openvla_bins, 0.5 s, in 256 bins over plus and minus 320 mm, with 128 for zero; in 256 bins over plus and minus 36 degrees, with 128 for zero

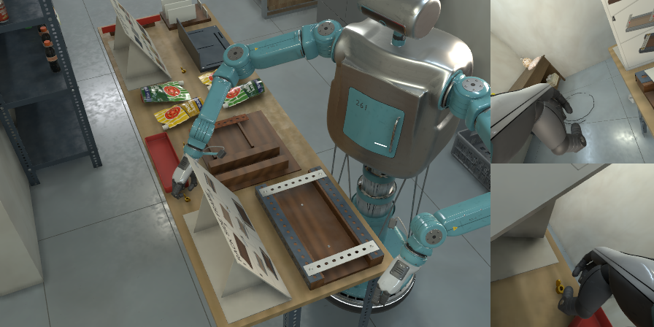R -198 101 1755, -2 76 65, -64 49 -59, 13, tips 18 27 106, 18 67 107, 6 43 75. L 355 341 1373, -3 66 75, 63 -57 53, 13, tips 17 -27 106, 18 -67 108, 6 -43 75. Base. Camera 2178, -3 -71 -70

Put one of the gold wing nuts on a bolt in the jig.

129 138 137 128 119 119 36 128 128 128 128 128 128 128 128 128 128 128 128 128 128 128 36 128 128 128 128 128 128 128 128 128 128 128 128
